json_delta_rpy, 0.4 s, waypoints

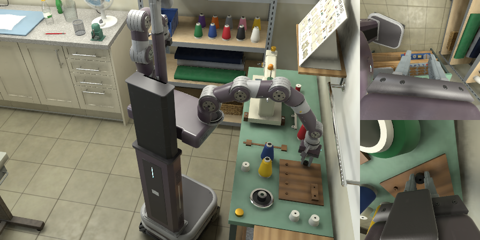R 218 -649 33, 0 -1 -100, 13 -99 1, 24. L 298 249 327, 13 3 -99, 97 22 14, 44. Base. Camera -1084 -850 1418, 60 44 -67, 56 -82 -4

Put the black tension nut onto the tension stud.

{"right": {"position": {"x": 58.4, "y": 67.5, "z": 127.3}, "rotation": {"roll": -21.9, "pitch": -11.1, "yaw": 5.8}, "grip": 0.01}, "left": {"position": {"x": -0.1, "y": 0.4, "z": -0.1}}, "base": {"forward": 0.0, "left": -0.1, "turn_left": 0.0}}
